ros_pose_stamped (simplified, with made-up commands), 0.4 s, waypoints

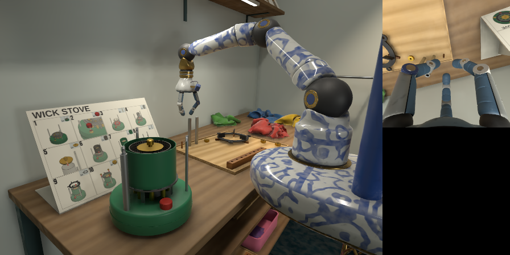R 615 -75 196, 1 1 -100, 75 66 1, 29, tips 0 -23 146, 19 11 146, -20 12 147. Base. Camera -51 717 394, 60 -76 -25, -78 -63 1
pose: {position: {x: 0.6153, y: -0.0746, z: 0.1958}, orientation: {x: 0.411, y: 0.912, z: 0.007, w: 0.001}}
gripper: {position: 0.0292}
thumb: {thumb_x: 0.0000, thumb_y: -0.0225, thumb_z: 0.1464}
index: {index_x: 0.0193, index_y: 0.0114, index_z: 0.1461}
middle: {middle_x: -0.0196, middle_y: 0.0117, middle_z: 0.1466}
base: {forward: 0.0000, left: 0.0000, turn_left: 0.000}

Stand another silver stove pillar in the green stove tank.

pose: {position: {x: 0.6510, y: -0.1489, z: 0.1704}, orientation: {x: 0.411, y: 0.912, z: 0.005, w: 0.005}}
gripper: {position: 0.0294}
thumb: {thumb_x: 0.0000, thumb_y: -0.0225, thumb_z: 0.1463}
index: {index_x: 0.0202, index_y: 0.0109, index_z: 0.1460}
middle: {middle_x: -0.0198, middle_y: 0.0118, middle_z: 0.1459}
